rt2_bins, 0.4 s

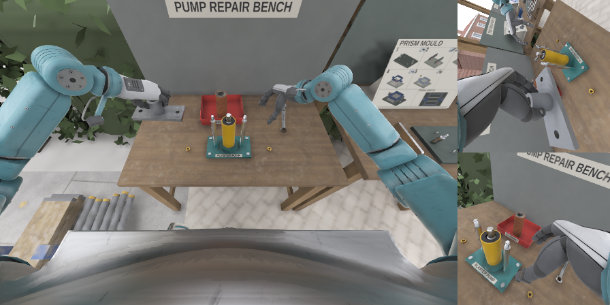R 539 -139 252, -7 41 -91, 99 16 0, 80, tips 15 -1 125, 21 94 126, 4 94 126. L 507 240 310, 47 17 -87, -34 94 0, 33, tips 14 -23 124, 20 -71 125, 5 -71 125. Base. Head 0 58. Camera 112 1 650, 53 0 -85, 0 -100 0

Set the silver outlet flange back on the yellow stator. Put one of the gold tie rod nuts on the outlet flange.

0 125 104 126 128 128 128 43 128 128 128 128 128 128 128 128 128 138 58 127 128 130 128 206 128 128 128 128 128 128 128 128 128 128 128 128 128 128
